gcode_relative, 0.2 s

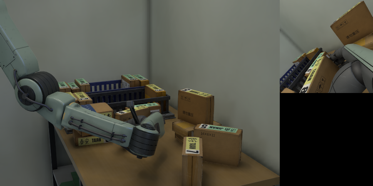R 526 -181 88, -10 96 -26, 99 11 0, 115, tips 19 -15 146, 27 131 146, 5 128 149, -16 128 144. Base. Camera -22 -1221 521, 46 84 -27, 88 -48 -1

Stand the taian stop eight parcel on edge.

G91 G1 X-0.5 Y0.4 Z-2.2 A2.3 B0.5 C0.7 S109.9
